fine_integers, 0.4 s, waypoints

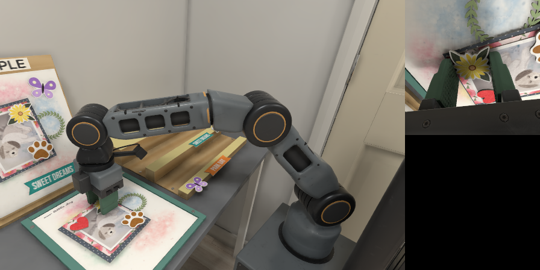R 422 425 25, 0 0 -100, -99 -10 0, 41. Base. Camera 6 596 416, 57 -69 -45, -74 -66 8
42249,42537,2462,-23294,21054,35,4068,0,0,0

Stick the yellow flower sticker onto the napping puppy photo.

42303,42519,2197,-23284,21044,37,3689,3,0,-1
